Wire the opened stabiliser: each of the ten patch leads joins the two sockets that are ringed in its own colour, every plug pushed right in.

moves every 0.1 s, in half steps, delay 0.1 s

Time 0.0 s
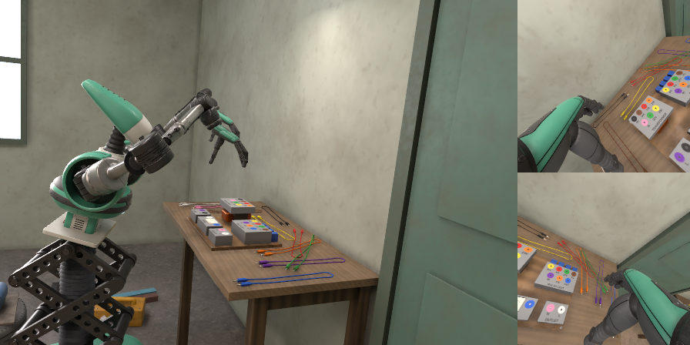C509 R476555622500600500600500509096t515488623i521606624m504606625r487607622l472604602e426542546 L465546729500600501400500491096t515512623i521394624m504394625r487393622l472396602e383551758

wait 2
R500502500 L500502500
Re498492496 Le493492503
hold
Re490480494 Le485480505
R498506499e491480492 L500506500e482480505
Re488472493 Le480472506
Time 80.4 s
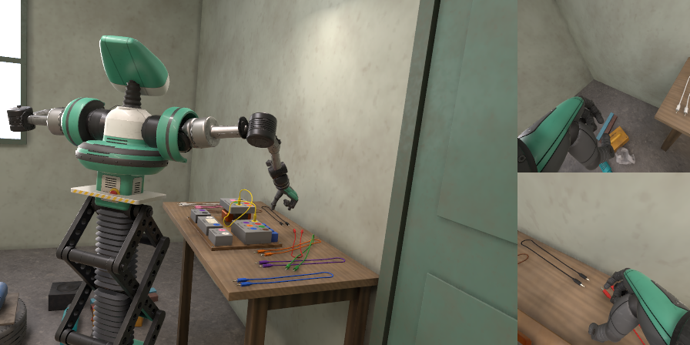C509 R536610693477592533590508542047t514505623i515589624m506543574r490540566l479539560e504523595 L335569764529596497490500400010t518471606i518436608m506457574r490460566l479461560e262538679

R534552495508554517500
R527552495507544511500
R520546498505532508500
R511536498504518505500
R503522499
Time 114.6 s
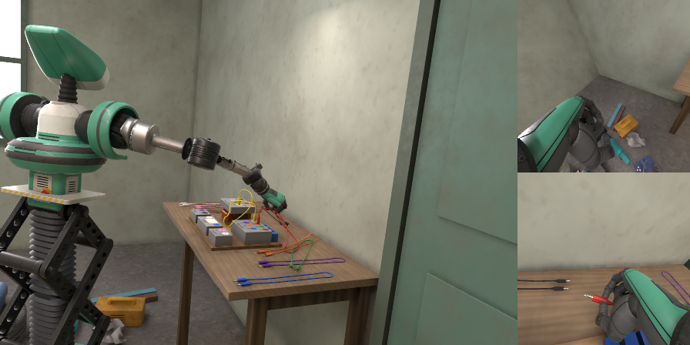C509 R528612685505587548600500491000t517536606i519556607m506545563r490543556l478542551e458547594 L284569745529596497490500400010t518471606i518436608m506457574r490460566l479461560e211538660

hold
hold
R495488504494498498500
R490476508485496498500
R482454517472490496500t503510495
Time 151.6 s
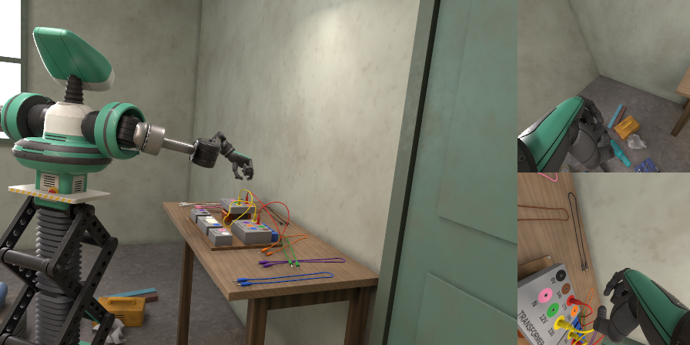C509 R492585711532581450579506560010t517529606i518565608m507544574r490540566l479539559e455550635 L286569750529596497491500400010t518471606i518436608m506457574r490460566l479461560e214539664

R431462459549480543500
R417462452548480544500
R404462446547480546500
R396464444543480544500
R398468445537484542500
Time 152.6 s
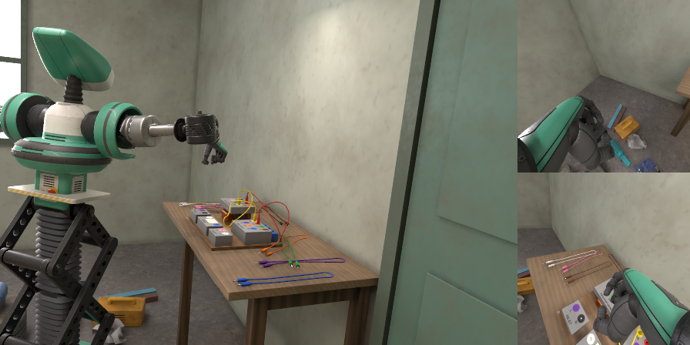C509 R453570692477596516555499583010t517529606i518565608m507544574r490540566l479539559e455524579 L286569750529596498491500400010t518471606i518436608m506457574r490460566l479461560e214539664

hold
hold
R500500500 B501497500
B504486500
B509470500
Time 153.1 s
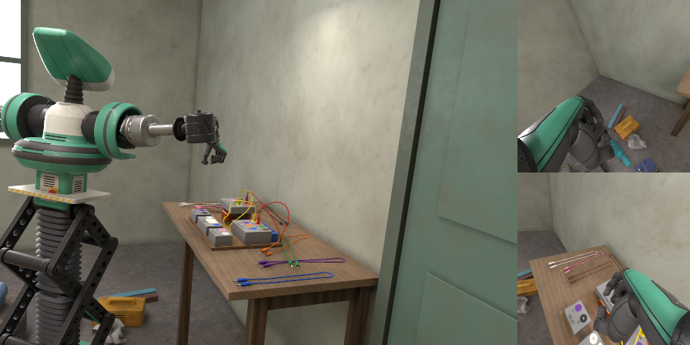C509 R453570692476596516555500583010t517529606i518565608m507544574r490540566l479539559e455524578 L286569750529596498491500400010t518471606i518436608m506457574r490460566l479461560e214539664

B513456500
B514451500
B513453500
B510464500
B506480500
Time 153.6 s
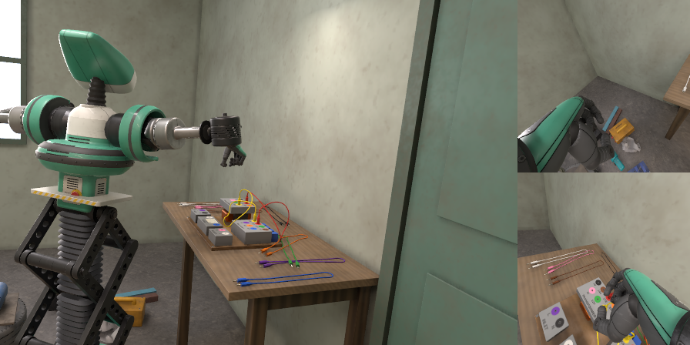C509 R476571691475595516556500583010t517529606i518565608m507544574r490540566l479539559e476524577 L309569749529596497491500400010t518471606i518436608m506457574r490460566l479461560e235539663

B502495498
B501501493
B501501485
B503498477
B504496469
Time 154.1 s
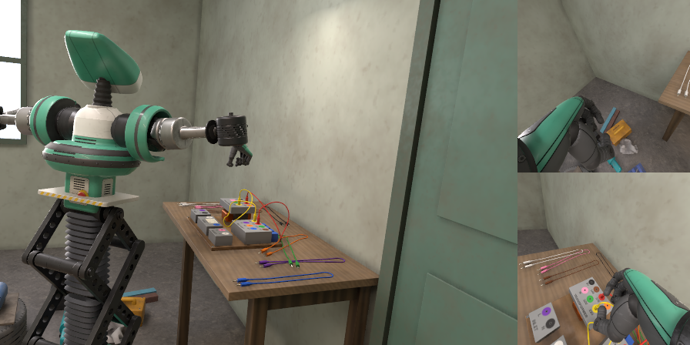C509 R480569689476596517557500582010t517529606i518565608m507544574r490540566l479539559e481524575 L314569750530595497489500401010t518471606i518436608m506457574r490460566l479461560e241539665

B505495462
B505496455
B506496448
B507495442
B507494436
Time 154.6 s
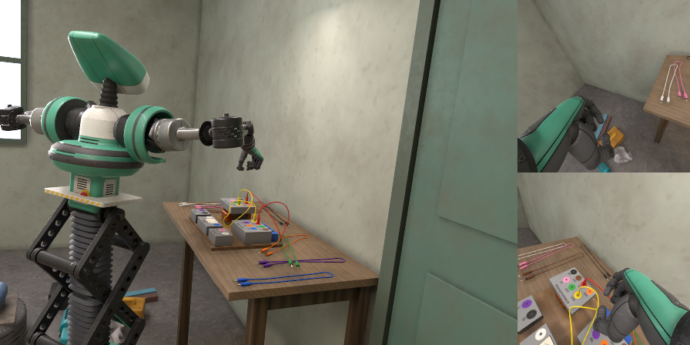C509 R493570672478596520568500573010t517529606i518565608m507544574r490540566l479539559e476524559 L338569757528596493475500403010t518471606i518436608m506457574r490460566l479461560e252539684

B508494431
B508494426
B509493422
B509492419
B510492416
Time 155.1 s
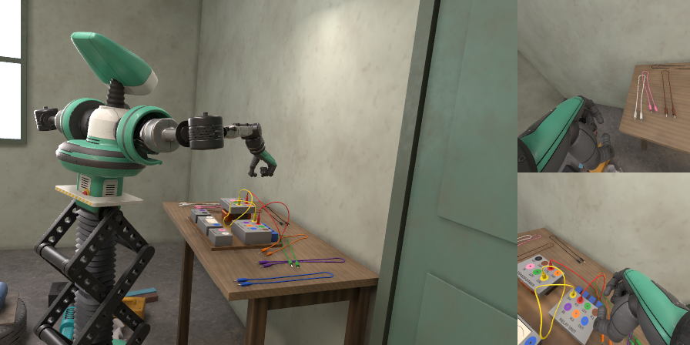C509 R507570640484596525585500553010t517529606i518565608m507544574r490540566l479539559e462524535 L378569761526596486451500413010t518471606i518436608m506457574r490460566l479461560e277539712

B510493414
B510493413
B510492413
B510492413
B510492413
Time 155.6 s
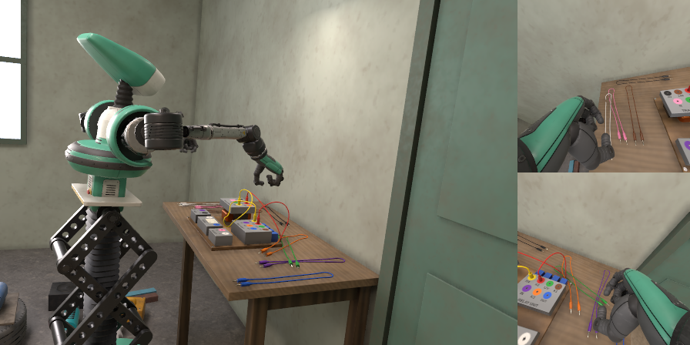C509 R512570598493596529597500525010t517529606i518565608m507544574r490540566l479539559e437524511 L427569752520596478427500432010t518471606i518436608m506457574r490460566l479461560e315539736

B509492415
B509492417
B509493420
B509493424
B508494429
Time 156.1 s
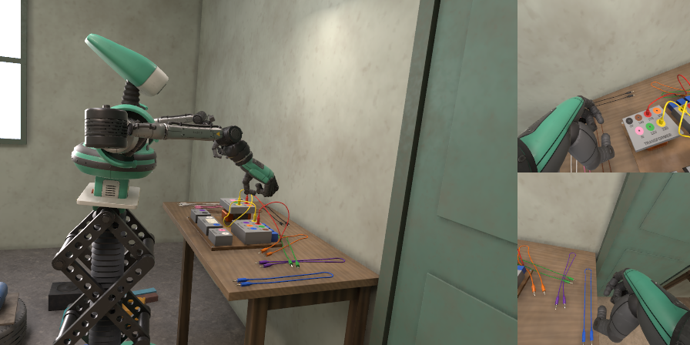C509 R504570556502596530600500495010t517529606i518565608m507544574r490540566l479539559e407524496 L469569729513596474410500457010t518471606i518436608m506457574r490460566l479461560e358539747

B508494434
B507495439
B507495445
B506496451
B505496458
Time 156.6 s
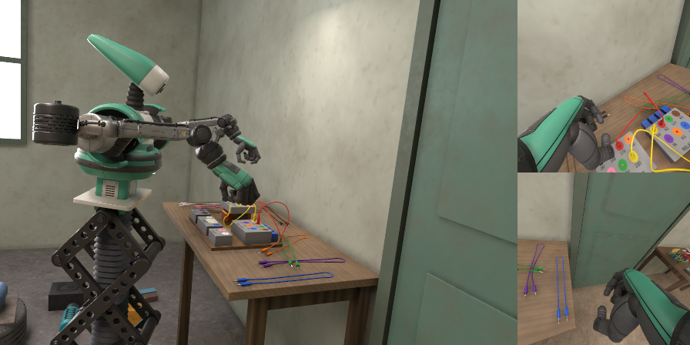C509 R490570527508596528596500471010t517529606i518565608m507544574r490540566l479539559e381524491 L496569703506596471402500479010t518471606i518436608m506457574r490460566l479461560e393539747

B504497465
B503498473
B502498480
B501499488
hold
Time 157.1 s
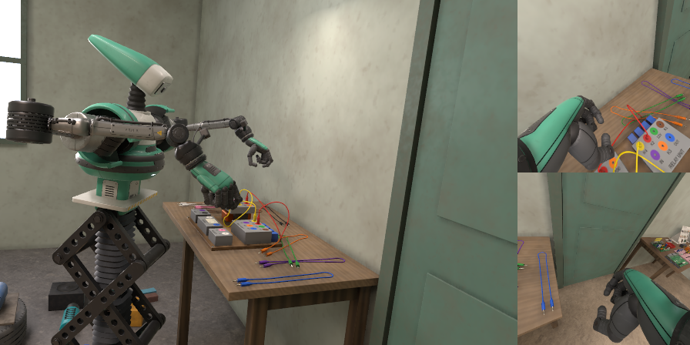C509 R480570513512596527592500460010t517529606i518565608m507544574r490540566l479539559e368524491 L507569688503596471400500491010t518471606i518436608m506457574r490460566l479461560e410539743

hold
hold
hold
hold
L505500489503500499500t500501500i500499500
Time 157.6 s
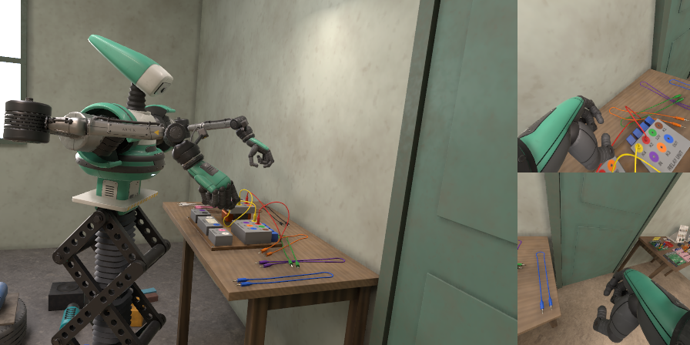C509 R479570513512596527591500460010t517529606i518565608m507544574r490540566l479539559e367524491 L508569687503596471400500492010t518471606i518436608m506457574r490460566l479461560e411539743

L511500476505500496500t499507501i499493500
L522502455509502494500t498512501i498488500
L532506435513502491500t498515505i498484505
L541510417516504486500t497515512i498483514
L545514406515506484500t499512514i499488514
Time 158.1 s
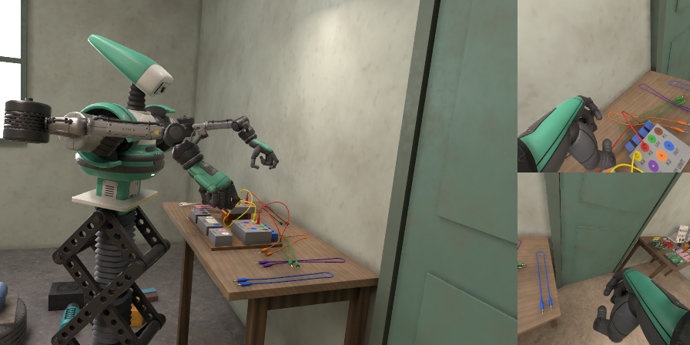C509 R479570513512596527591500460010t517529606i518565608m507544574r490540566l479539559e367524491 L512569679506597476400504492027t516482608i516424609m506457574r490460566l479461560e419535742

L546518401512510481500
L546524401508512479500
L548534402504514479500i500500501e581486454
L548544405498514480500t500501500e574492450
L549554408491514485500e567504450
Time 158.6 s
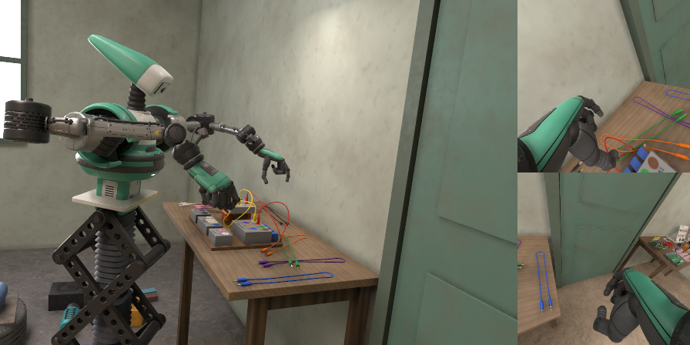C509 R479570512512596527591500460010t517529606i518565608m507544574r490540566l479539559e367524491 L525575654520597485402521503045t515494623i515411623m506457574r490460566l479461560e442529732

L549562408484514488500e566520445
L551572409479510492500e564532441
L551584409476506497500e561548434
L553588408475504503500e557556425
L552598410475500506500e552564417
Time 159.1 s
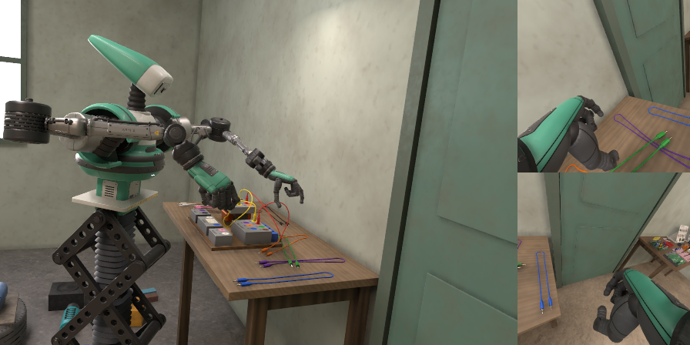C509 R479570512512596527591500459010t517529606i518565608m507544574r490540566l479539559e367524491 L539592629526592470405530509046t515495622i515411624m506457574r490460566l479461560e460535717

L551604412476496508500e546572408
L548604417477494509500e535576404
L541596431483494508500
L531584451489496507500
L518558476
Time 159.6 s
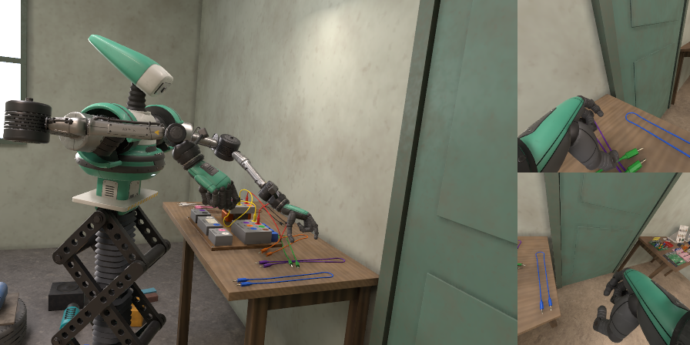C509 R479570512512596527591500459010t517529606i518565608m507544574r490540566l479539559e367524491 L551618606520586453403524503046t515495622i515411624m506457574r490460566l479461560e471552694

L510534492497496501500
hold
L502506504
L501500503500500500500
hold
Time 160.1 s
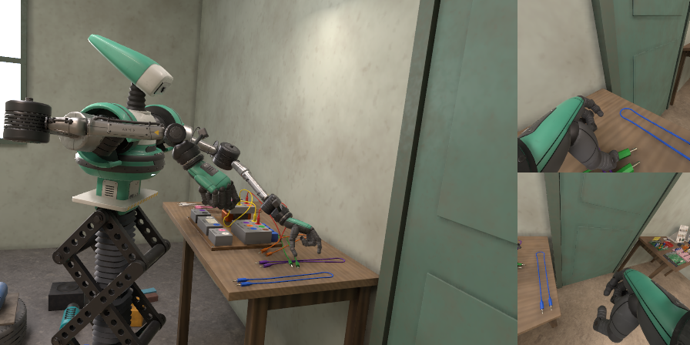C509 R479570513512596527591500460010t517529606i518565608m507544574r490540566l479539559e367524491 L553626602519585451402522501046t515495622i515411624m506457574r490460566l479461560e471558687

hold
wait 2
L501510503
L501522503
L499526502
L500520500
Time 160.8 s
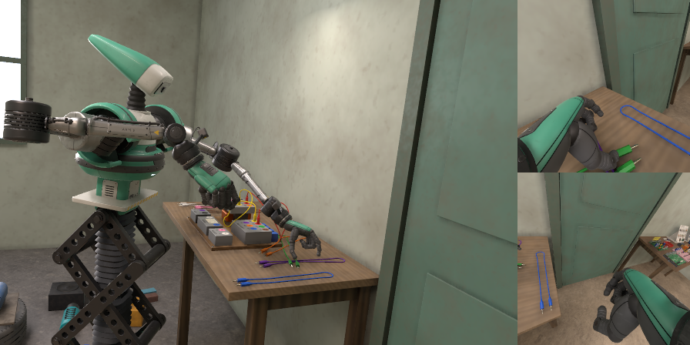C509 R479570512512596527591500460010t517529606i518565608m507544574r490540566l479539559e367524491 L553630603519585451402522501046t515495622i515411624m506457574r490460566l479461560e471560687

L500514500
L503506499
L512500500
L523498501
L531498500
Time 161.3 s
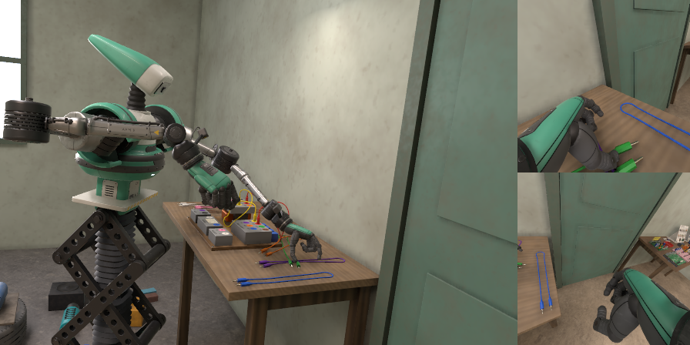C509 R479570513512596527591500460010t517529606i518565608m507544574r490540566l479539559e367524491 L555632603519585451402522501047t515495622i515411624m506457574r490460566l479461560e470562685

L530500498t499500501
L530502498e509490468
L529502499
L521500501t498499500
L507500500500498500500t498498498i500502495
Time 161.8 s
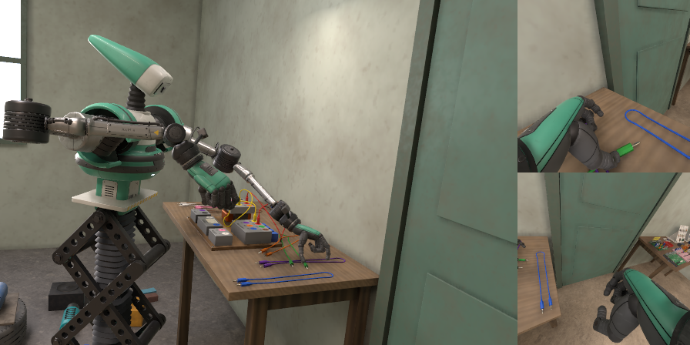C509 R479570512512596527591500460010t517529606i518565608m507544574r490540566l479539559e367524491 L562632603518585451402522501048t516497623i515411624m506457574r490460566l479461560e472560677

L493500496500494507500t499493492i500508487
L482504491499488516500t500488484i501511485
L477504488500486519500t502488486i502511490
L474506488499486521500t502489491i502510496
L476504489499486521500t501491497i501509499
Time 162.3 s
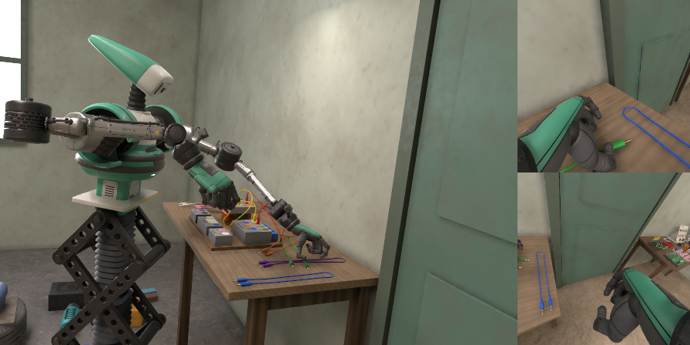C509 R479570512512596527591500460010t517529606i518565608m507544574r490540566l479539559e367524491 L559633601513587452401511493027t516483608i516425608m506457574r490460566l479461560e473557676

L476506489500486519500t501489499
L485502493500492512500i501505500
L494500498t499502500i500503499r500500499l500500499
Lt500495497i502511495m500500498r500500497l500500498
Lt500501500i500501500m500500501r499500500l501500500
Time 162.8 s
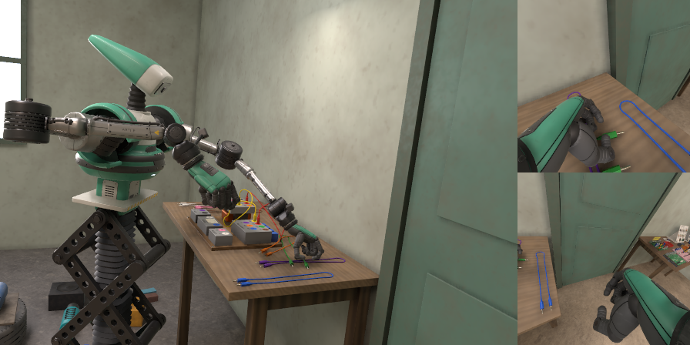C509 R479570512512596527591500460010t517529606i518565608m507544574r490540566l479539559e367524491 L555634599508587452401500485014t517474606i517434607m506457574r490460566l479461559e474555675

Lt501498500m500500501r500500501l500500501
Lt501497499i500502500m500499500r500500501l501500500
Lt501489496i502511495m500500497r500500497l500500497
Lt500500501i500499501m500500501r500500501l501500500
L500498500m500500501r500500501l500500501
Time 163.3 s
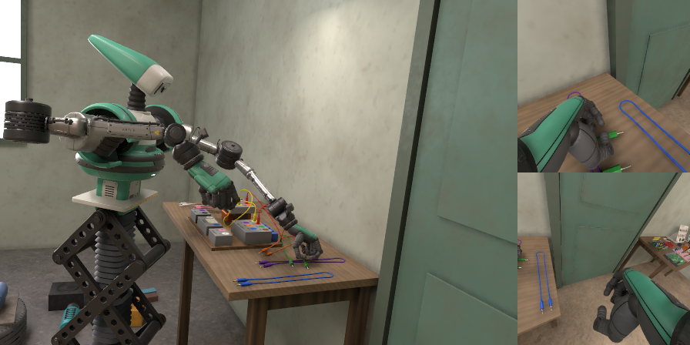C509 R479570512512596527591500460010t517529606i518565608m507544574r490540566l479539559e367524491 L555634599508587452401500485001t518465604i519443604m506456572r490460564l479461558e474555675

L502488501500502500500m500500502
L507478504499506494500t500504501i499496501
L512466510500512486500t499508501i499492500e503484521
L516464515499514478500t499512502i498488500e501488529
L516468515502512475500t498514505i498484505
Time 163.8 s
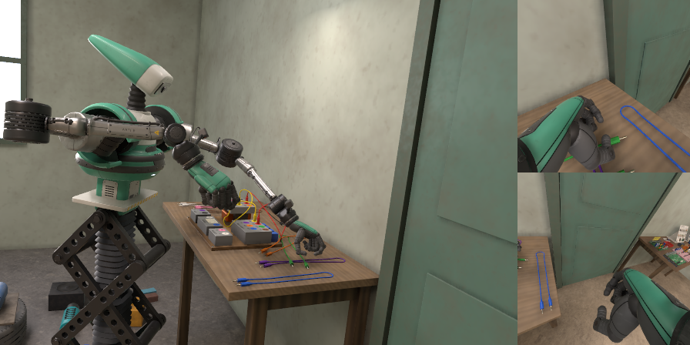C509 R479570512512596527591500460010t517529606i518565608m507544574r490540566l479539559e367524491 L557629601511587452401507491016t517475607i517431608m506457574r490460566l479461559e474554677

L515484514503506476500t497515511i498483514
L509496508502502482500t499512513i499487514
L504508505501500491500
hold
hold
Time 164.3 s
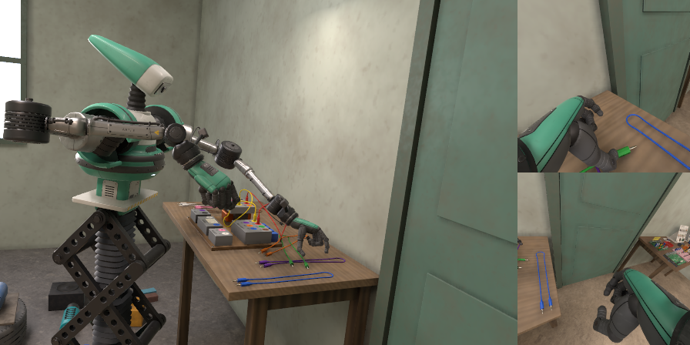C509 R479570512512596527591500460010t517529606i518565608m507544574r490540566l479539559e367524491 L560626603521585453402522495045t515494622i515410623m506457574r490460566l479461560e473556682

Lt500502501
hold
hold
L501512503
L501522503
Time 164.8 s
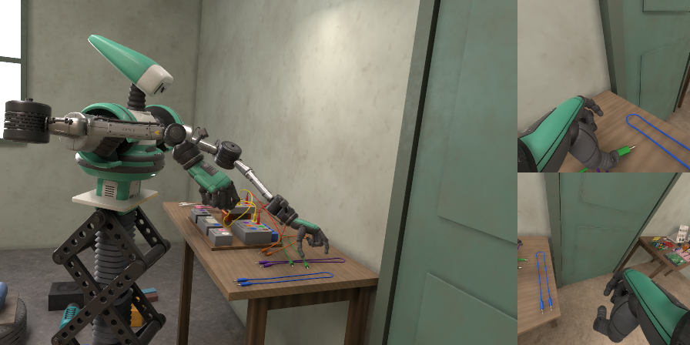C509 R479570512512596527591500460010t517529606i518565608m507544574r490540566l479539559e367524491 L560627603521585452403522495047t515496623i515411623m506457574r490460566l479461560e473557682

L499524502
L500520500
L500512500
L500506500
L507502500
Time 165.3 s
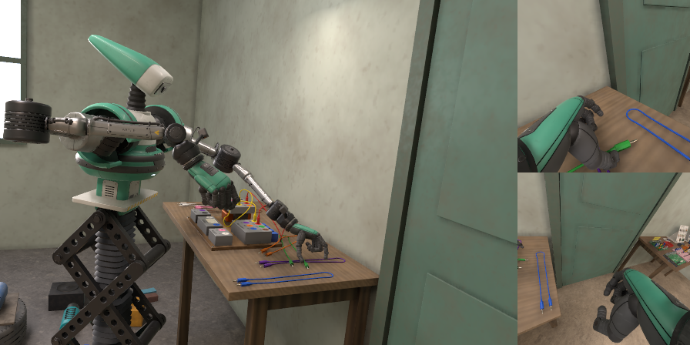C509 R479570512512596527591500460010t517529606i518565608m507544574r490540566l479539559e367524491 L560632603521585452402522495047t515496623i515411623m506457574r490460566l479461560e472560680

L516502501
L519500500
L518498502
L511496502
L503496499t500498498i500503496
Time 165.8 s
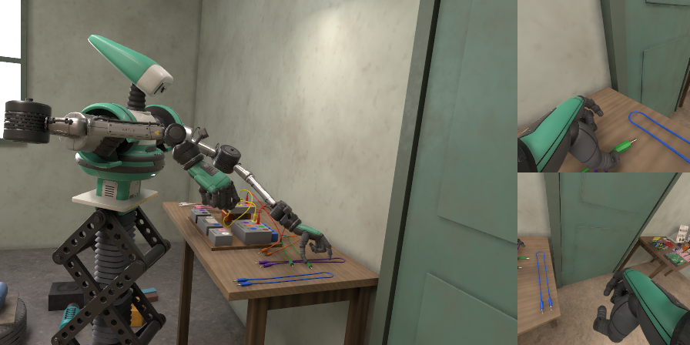C509 R479570512512596527591500460010t517529606i518565608m507544574r490540566l479539559e367524491 L564632604521585452402522495047t515496623i515411623m506457574r490460566l479461560e472560677

L486500491500496512500t500494492i501509487
L472506485499494523500t500488484i501512485e511464486
L465508480498494529500t501488486i501510489
L467508481498494529500t501489491i501510496
L477506488499496521500t501491497i501509499
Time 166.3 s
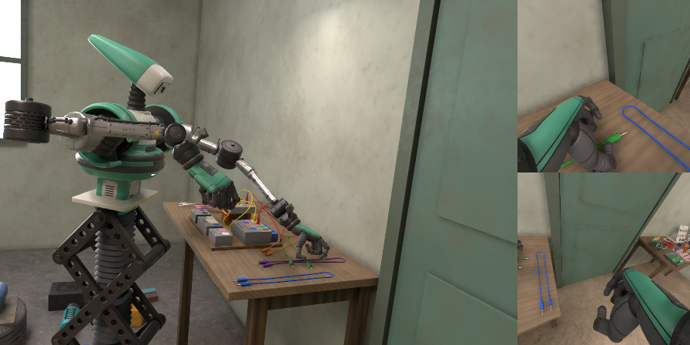C509 R479570512512596527591500460010t517529606i518565608m507544574r490540566l479539559e367524491 L558633600510587452401506491027t516483608i516425608m506457574r490460566l479461560e474555674

Lt501490499i501505500
L497500501t501492500i501505500
Lt499503500i500503499m500500499
Lt500495497i502511495m500500497r500500498l500500498
Lt500501500i500502500m500499500r499500500l501500500
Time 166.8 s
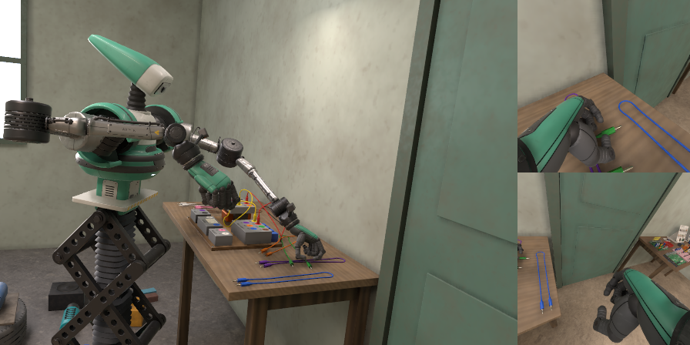C509 R479570513512596527591500460010t517529606i518565608m507544574r490540566l479539559e367524491 L556634599505587452401500490014t517474606i517434607m506457574r490460566l479461559e475553673

Lt501498501m500500501r500500501l500500501
Lt500500501i499499502r500500501l500500501
Li499498501
L497508501500494500500t500499500
L496516502500486500500
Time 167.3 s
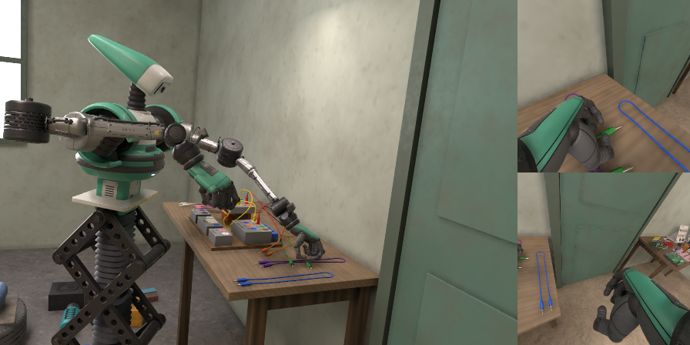C509 R479570512512596527591500460010t517529606i518565608m507544574r490540566l479539559e367524491 L556634600505587452401500490010t517471606i518436608m506457574r490460566l479461560e475553673

L497522501
L500518500
L500514500
L500508500
hold
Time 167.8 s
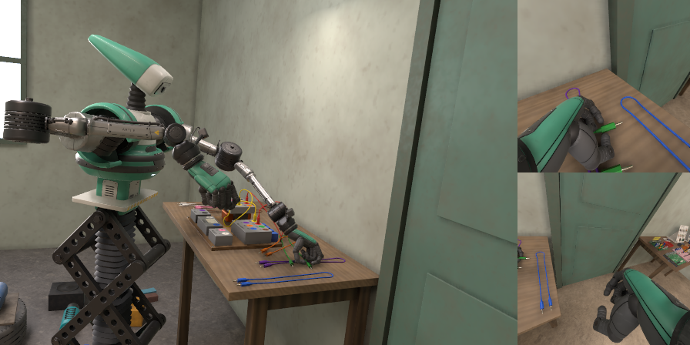C509 R479570512512596527591500460010t517529606i518565608m507544574r490540566l479539559e367524491 L556638600508587452401500484010t517471606i517435608m506457574r490460566l479461560e474556671

hold
Lt500497500i500503500
Lt500495500i500505500
Li501505500
Li501505500
Li501505500
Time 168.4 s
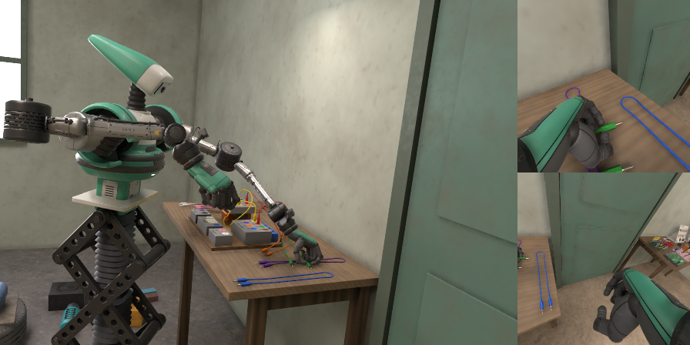C509 R479570512512596527591500460010t517529606i518565608m507544574r490540566l479539559e367524491 L556638600508587452401500484004t517467606i518439608m506457574r490460566l479461560e474557671

Lt500499500i500505500
Lt500499498i500504498
Lt502488493i503512492m500500498r500499498l500500498
Lt503479487i504518486m500500497r500500497l501500497
Lt504477485i505520484m500500497r500500497
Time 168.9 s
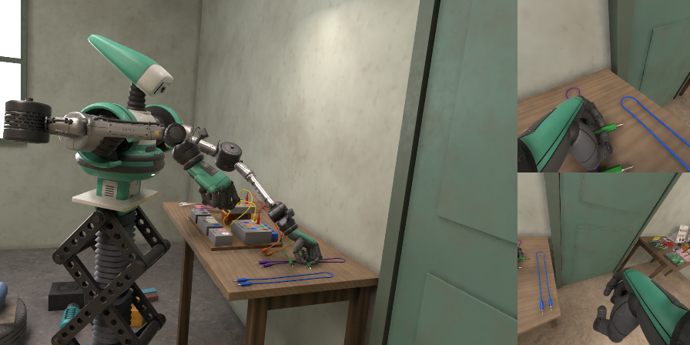C509 R479570512512596527591500460010t517529606i518565608m507544574r490540566l479539559e367524491 L556638600508587452401500484000t517466606i519444608m506457574r490460566l478461559e474557671

Lt503476485i505522483m500500497r500500497l501499497
Lt503480489i505520487m500500497r500500497
Lt502485492i503516490m500500497r500500497l500500498
Lt502489494i503512492m500500497r500500497l500500498
Lt501490495i502512493m500500497l500500498
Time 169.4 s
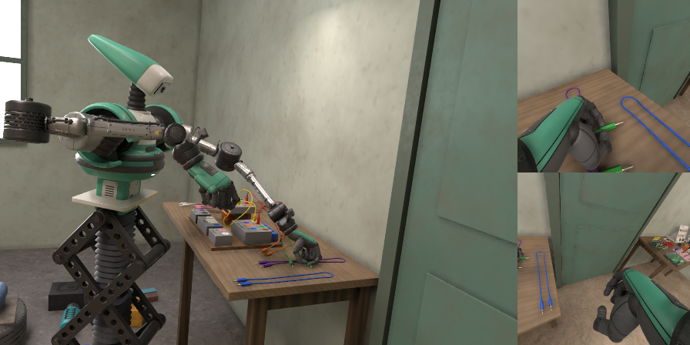C509 R479570512512596527591500460010t517529606i518565608m507544574r490540566l479539559e367524491 L556638600508587452401500484000t517464606i519444608m507457569r490460561l479460555e474557671

Lm500500497r500499497l500499498
hold
Lt502487493i498512492m500499497l500499498
Li497511493r499499499
hold
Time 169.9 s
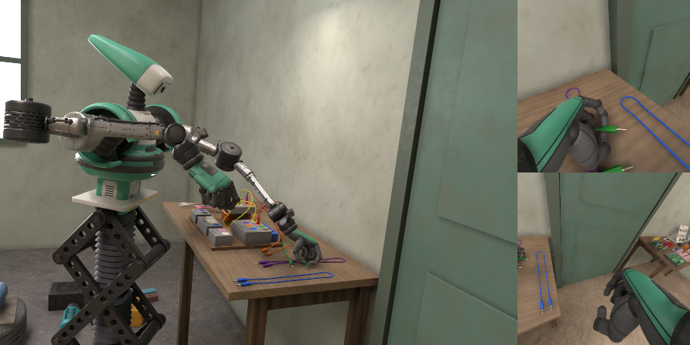C509 R479570512512596527591500460010t517529606i518565608m507544574r490540566l479539559e367524491 L556638600508587452401500484000t515465607i523446608m507456564r490459557l478459552e474557671

hold
L498484499i503513492m500499500r500498499l500499500
L500466500e508474514
L504438505501500498500t503486492i503514491e510456525
L507420511503504495500e509448534
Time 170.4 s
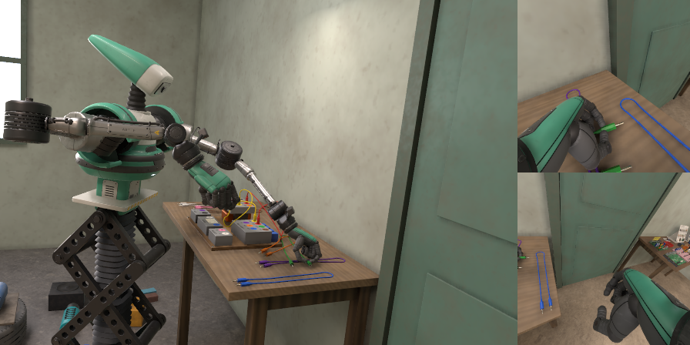C509 R479570512512596527591500460010t517529606i518565608m507544574r490540566l479539559e367524491 L556635599508587452401500484000t517465607i519445609m507455563r490457556l478458551e474554672

L517416525507512488500t502484491i503515490e505446541
L527430543510518480500t503482490i504517488e503456544
L538438567515526472500t503481489i504518487e496460554
L545436583519532467500i504519486
L540432594521534463500t503480487i505520485
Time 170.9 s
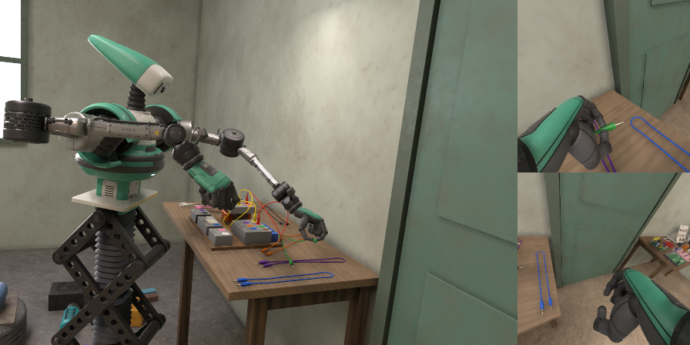C509 R479570512512596527591500460010t517529606i518565608m507544574r490540566l479539559e367524491 L561617609514589458401514496000t517465606i518445609m507455563r490457556l478458551e476543683

L526434601520536461500t503479487i505521484
L511432609520536461500t503477485i505523482
L498432612520536461500t504475483i506524480
L490434612522536462500
L485438614522536462500i506524479
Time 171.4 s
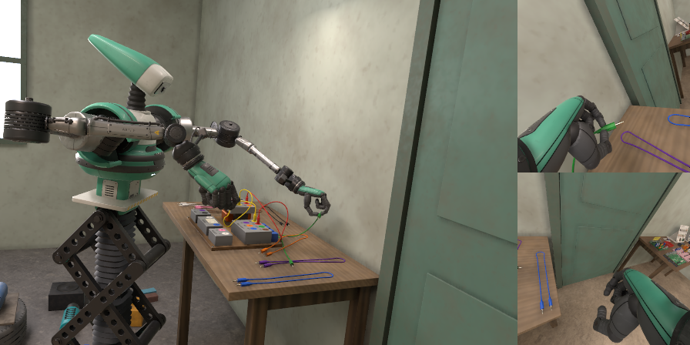C509 R479570512512596527591500460010t517529606i518565608m507544574r490540566l479539559e367524491 L567599636533589468416544532000t517464606i519445609m507455563r490457556l478458551e468536705

L474442612522536462500
L463450611519536462500
L449454610519536462500
L438460610522536462500
L430464607522536462500
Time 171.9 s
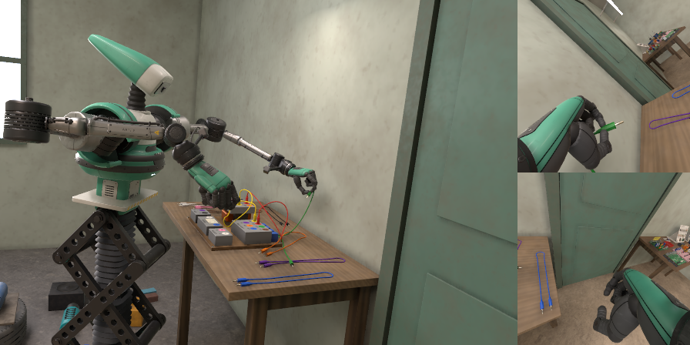C509 R479570512512596527591500460010t517529606i518565608m507544574r490540566l479539559e367524491 L560585664553580471449557564000t517464606i518444609m507455563r490457556l478458551e450534727

L423470603521536463500
L416474596521536463500
L407480588521536463500
L396488578521538463500
L389494571521538463500
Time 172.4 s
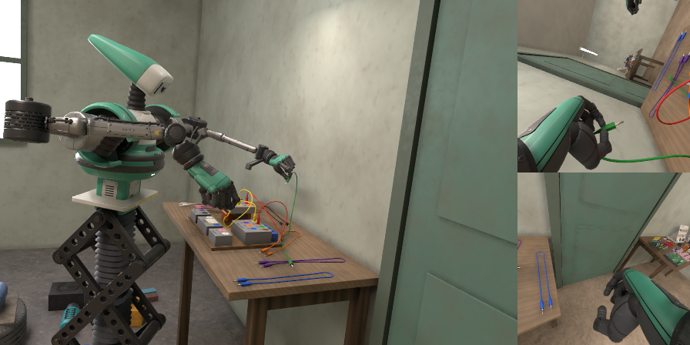C509 R479570513512596527591500460010t517529606i518565608m507544574r490540566l479539559e367524491 L539576690568565466493552585000t517464606i518444609m507455563r490457556l478458551e427536740

L386496565522536462500
L385502558522536462500
L387518544521538463500e427510503
L390534528521538463500e435510502
L400554512520534465500e443510500
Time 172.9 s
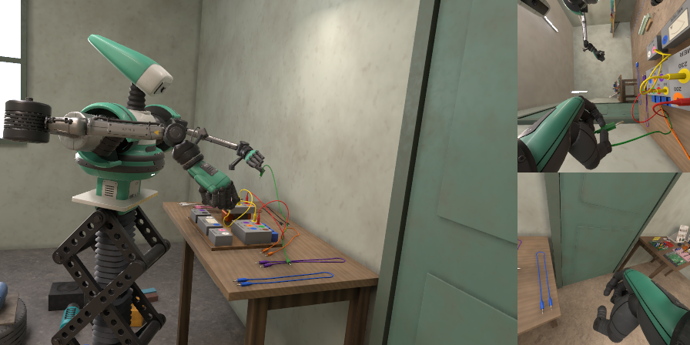C509 R479570513512596527591500460010t517529606i518565608m507544574r490540566l479539559e367524491 L509576705575548454536529589000t517464606i518444609m507455563r490457556l478458551e405538744

L410564500516530470500e456506498
L430568494514524478500e472504499
L452560493510516485500e486502500
L475544494504510493500e497502501
L489530498
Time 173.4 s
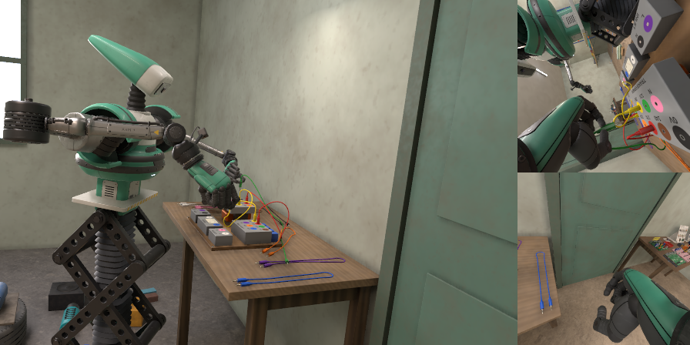C509 R479570513512596527591500460010t517529606i518565608m507544574r490540566l479539559e367524491 L488591705573536442560504580000t517464606i518444609m507455563r490457556l478458551e394540743

L498514499
L500504500
L500500500502500501500
hold
hold
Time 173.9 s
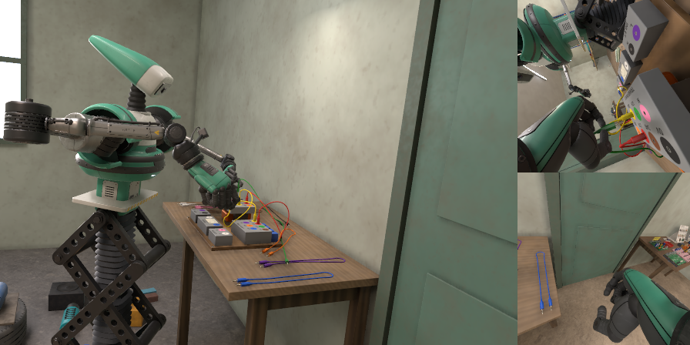C509 R479570513512596527591500460010t517529606i518565608m507544574r490540566l479539559e367524491 L487595704572537441562504578000t517464606i518444609m507455563r490457556l478458551e395540743

hold
hold
hold
hold
hold
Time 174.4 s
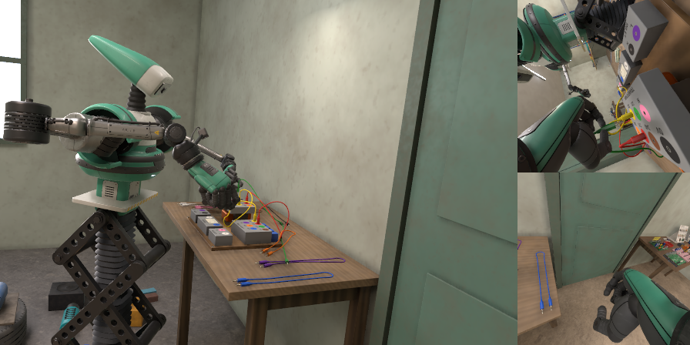C509 R479570513512596527591500460010t517529606i518565608m507544574r490540566l479539559e367524491 L487595704572537441562504578000t517464606i518444609m507455563r490457556l478458551e395540743

hold
Lt503476484i506525478
hold
hold
hold
